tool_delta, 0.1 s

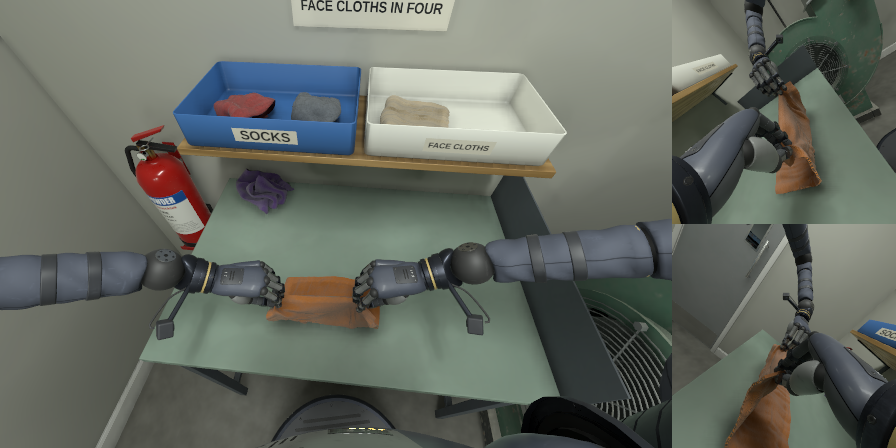R 54 537 216, -50 87 -4, -86 -50 -7, 0, tips 14 40 125, 21 51 126, 4 50 127, -13 47 121, -28 49 110. L -137 570 235, 37 93 3, -93 37 -7, 0, tips 16 -45 122, 20 -58 126, 3 -54 124, -12 -50 122, -27 -51 109. Base. Head -6 52. Camera 1487, 0 78 62, 100 0 0

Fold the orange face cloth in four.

R498498501500500500500t507539478i498480491m501486491r500500500l500501500 L498502502500500500501t503472484i500523490m501508496r500500500l500499500 B500500500 E499500
